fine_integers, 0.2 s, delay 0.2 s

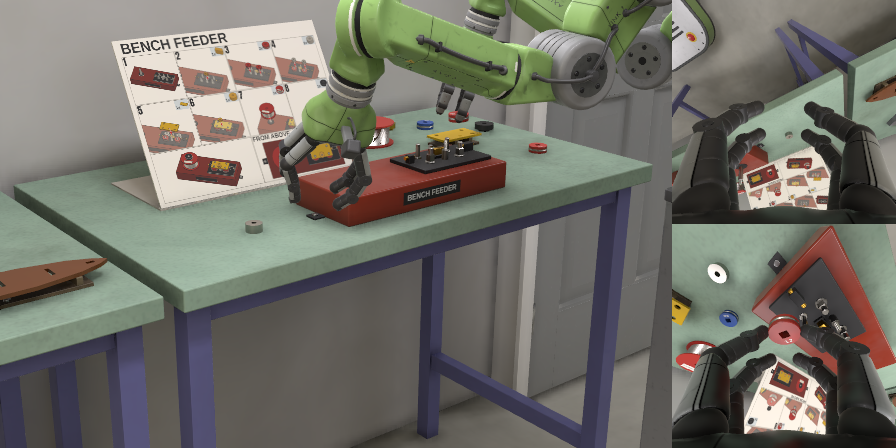R 519 -29 131, 20 22 -95, -73 68 0, 33, tips 18 -23 147, 18 25 147, -18 18 145, -18 -17 145. L 241 481 144, 40 4 -91, 42 88 22, 44, tips 18 30 147, 18 -30 147, -18 -30 147, -18 30 146. Base. Camera -848 1285 569, 75 -58 -33, -61 -79 0
51861,-2883,13121,-11436,26214,1758,3276,1843,-2343,14721,1842,2532,14684,-1842,1791,14522,-1842,-1738,14502,24070,48083,14405,6656,26608,1887,4372,1842,2978,14685,1842,-2995,14654,-1842,-2998,14654,-1842,2958,14649,0,0,0

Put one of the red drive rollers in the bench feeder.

48365,5624,13672,-14405,24553,2480,1698,1843,-1297,14404,1842,903,14238,-1842,940,14262,-1842,-886,14242,24051,48077,14416,6658,26606,1885,4407,1842,3000,14689,1842,-3044,14662,-1842,-3045,14662,-1842,2987,14655,8,-4,0
